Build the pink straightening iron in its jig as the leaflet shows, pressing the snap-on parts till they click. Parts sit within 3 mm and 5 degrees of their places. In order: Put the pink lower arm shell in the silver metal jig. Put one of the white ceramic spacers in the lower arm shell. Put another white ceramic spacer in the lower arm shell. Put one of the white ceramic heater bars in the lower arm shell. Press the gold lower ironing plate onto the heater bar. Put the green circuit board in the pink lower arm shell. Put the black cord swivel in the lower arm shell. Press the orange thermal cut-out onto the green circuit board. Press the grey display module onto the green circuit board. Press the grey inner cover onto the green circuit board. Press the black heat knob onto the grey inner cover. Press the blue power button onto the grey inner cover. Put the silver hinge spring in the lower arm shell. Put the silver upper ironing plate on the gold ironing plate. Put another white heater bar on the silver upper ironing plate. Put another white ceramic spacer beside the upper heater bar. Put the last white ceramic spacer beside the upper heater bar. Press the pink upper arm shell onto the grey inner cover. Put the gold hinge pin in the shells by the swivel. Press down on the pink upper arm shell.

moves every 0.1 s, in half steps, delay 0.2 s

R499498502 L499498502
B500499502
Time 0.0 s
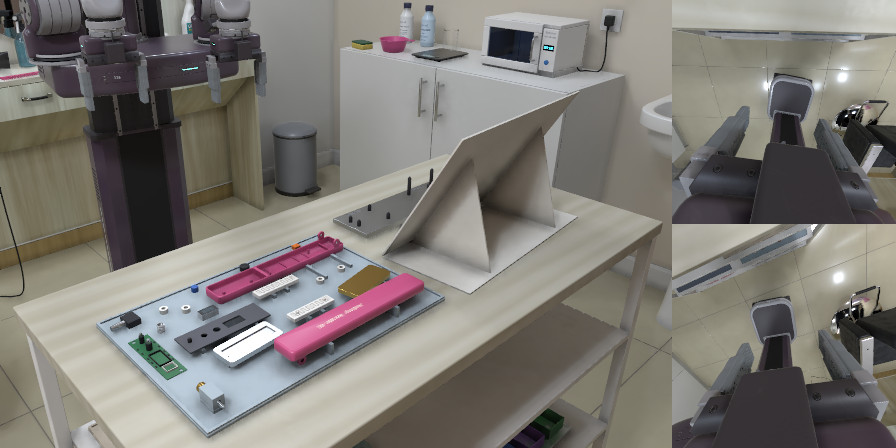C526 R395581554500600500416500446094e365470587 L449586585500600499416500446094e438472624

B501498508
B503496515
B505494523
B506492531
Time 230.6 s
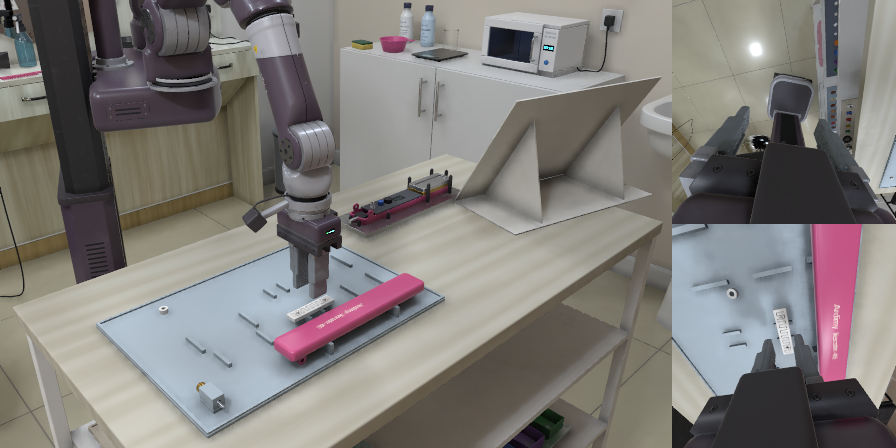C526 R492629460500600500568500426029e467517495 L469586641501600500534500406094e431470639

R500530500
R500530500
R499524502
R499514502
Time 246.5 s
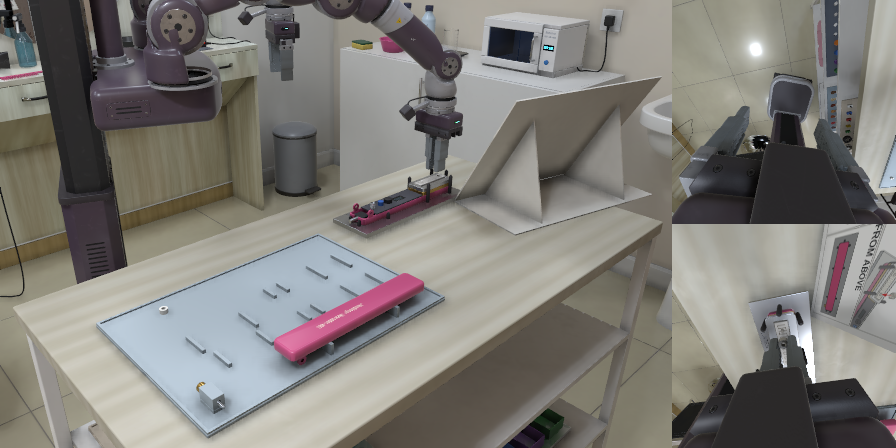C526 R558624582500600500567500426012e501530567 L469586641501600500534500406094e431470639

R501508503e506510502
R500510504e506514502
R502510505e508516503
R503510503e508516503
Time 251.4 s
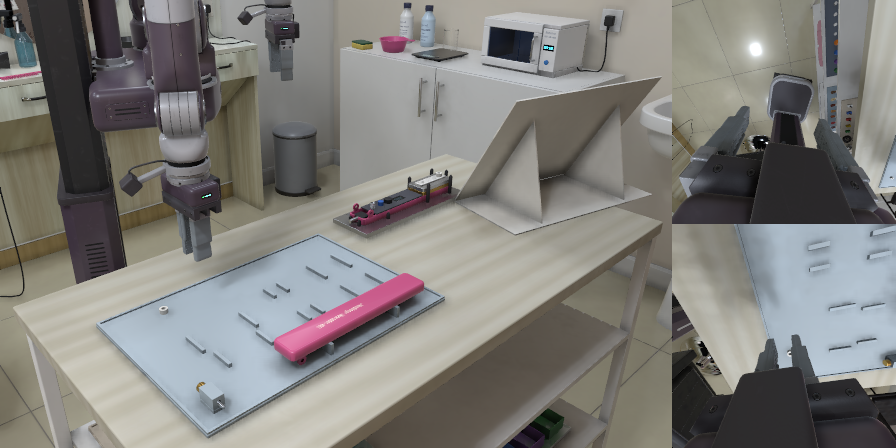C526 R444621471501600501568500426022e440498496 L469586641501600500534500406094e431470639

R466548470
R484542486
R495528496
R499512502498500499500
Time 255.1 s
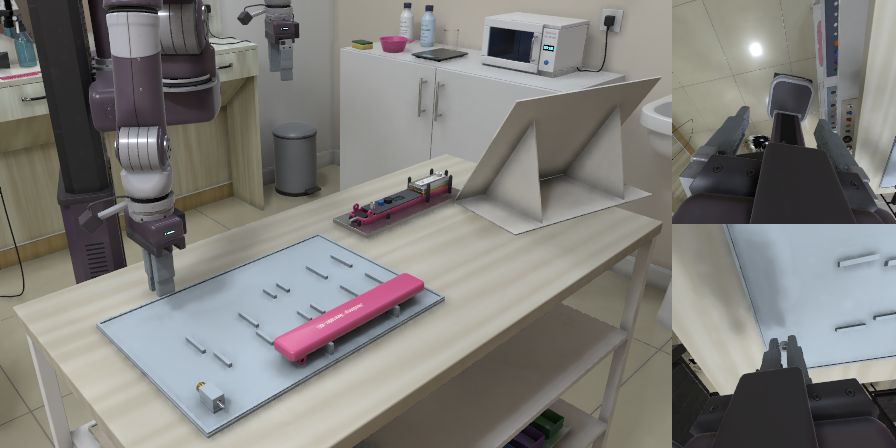C526 R434626462499600499568500427013e434503491 L469586641501600500534500406094e431470639

R576488577
R579498580
R579500580
R576500582
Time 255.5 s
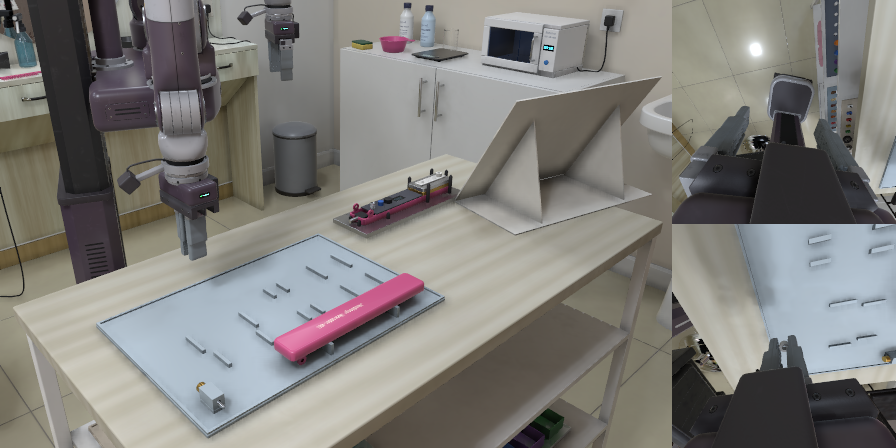C526 R449620476499600499568500427013e445497500 L469586641501600500534500406094e431470639

R578498582
R578498582
R579500580e556500557 Le502500501
R579500580
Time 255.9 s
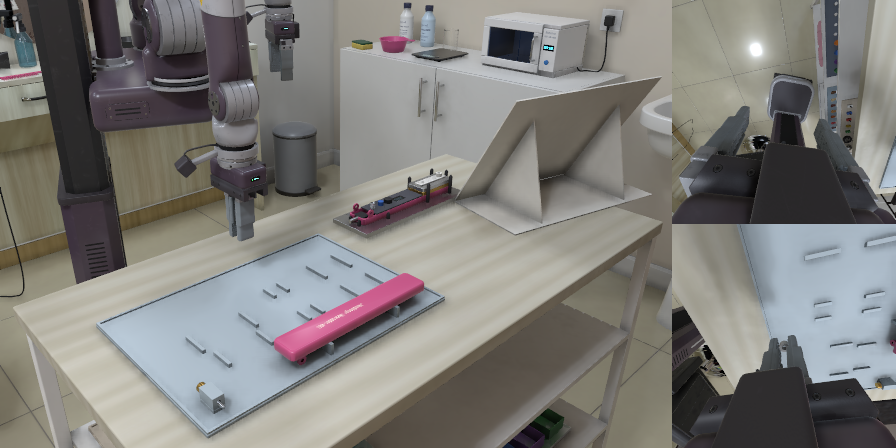C526 R464620491499600499568500427013e455496507 L469586641501600500534500406094e431470639

R577498580
R577500580
R577500580
R579500580
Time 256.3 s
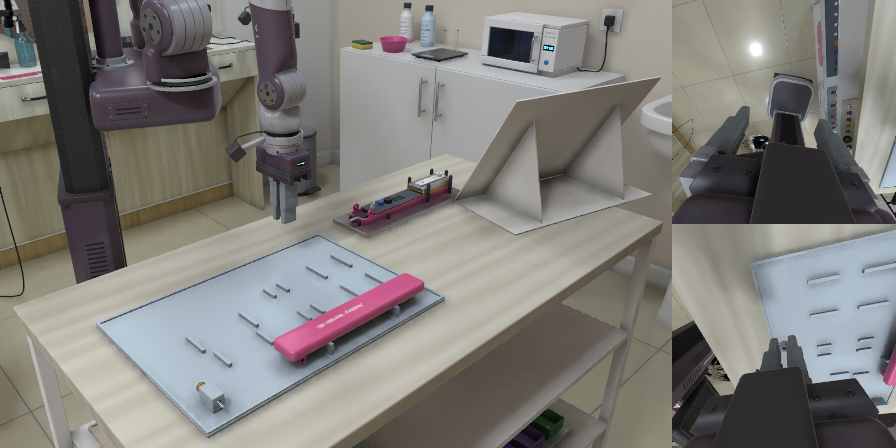C526 R481620507499600499568500427013e467496519 L469586641501600500534500406094e431470639

R579500580
R579500580503502499500
R580498579
R580500579
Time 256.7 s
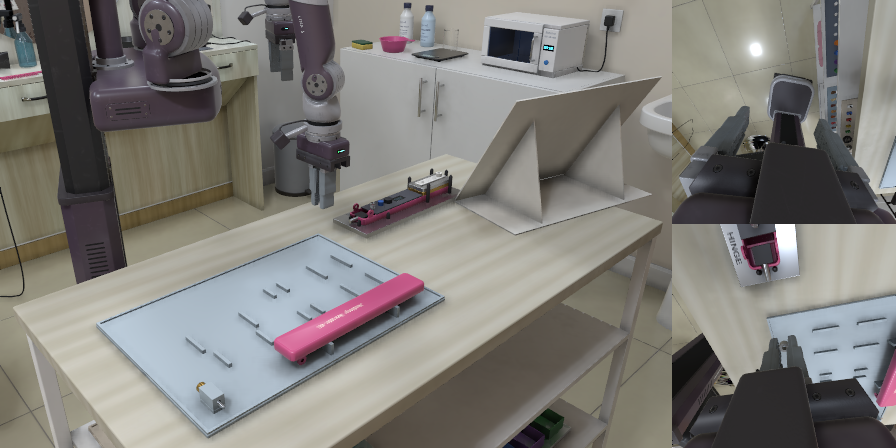C526 R501621526499600499568500426013e479498535 L469586641501600500534500406094e431470639

R579500580
R579500580
R580500579
R580500579
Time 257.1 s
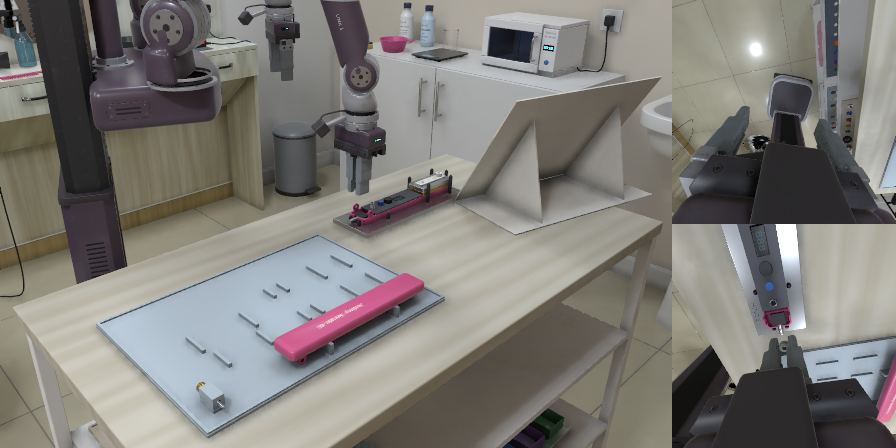C526 R516621541499600499567500426013e485501544 L469586641501600500534500406094e431470639

R580500579
R580500579501500498500
R578500578
R567502567
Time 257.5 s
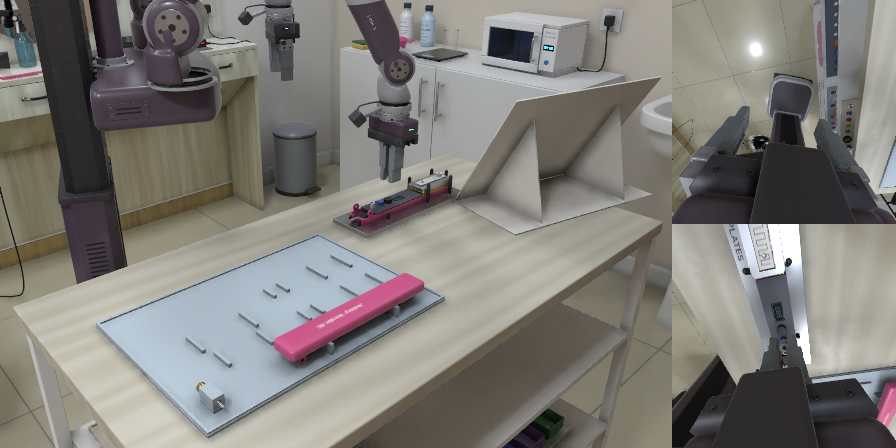C526 R535621560499600500567500426013e494510557 L469586641501600500534500406094e431470639

R551508553
R531514533
R512516515
R500510504
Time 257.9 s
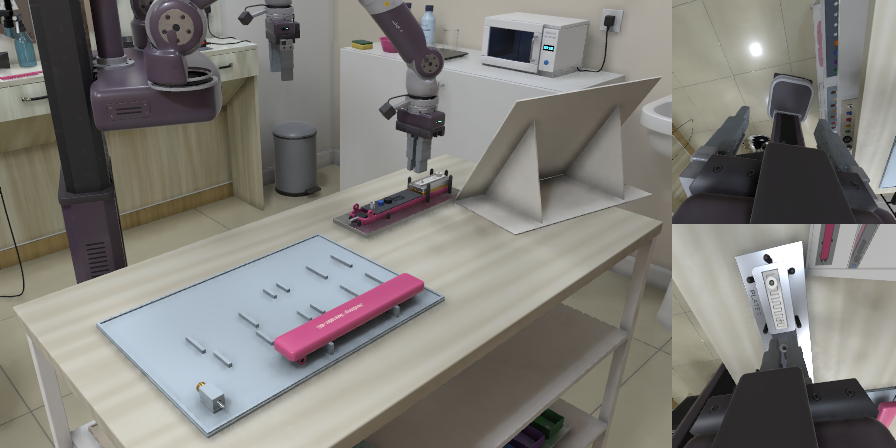C526 R547621572499600499567500426013e498517562 L469587641501600500534500406094e431470639

hold
hold
hold
hold
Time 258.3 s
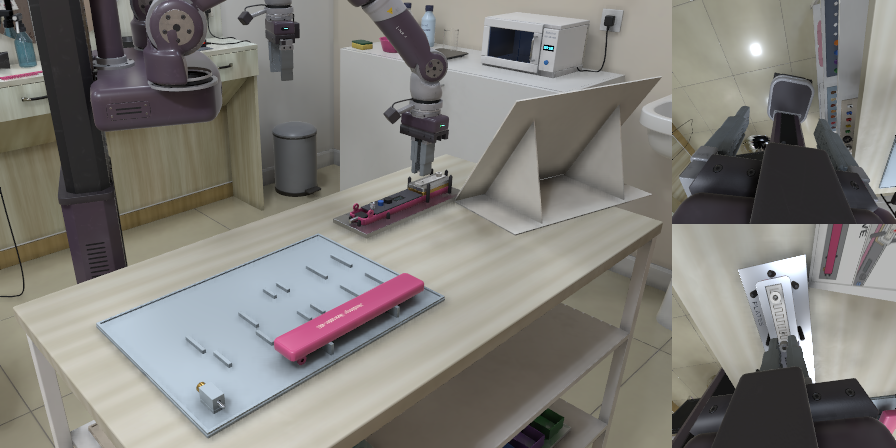C526 R549624574500600500567500426013e499520563 L469586641501600500534500406094e431470639

hold
hold
R496498499
hold
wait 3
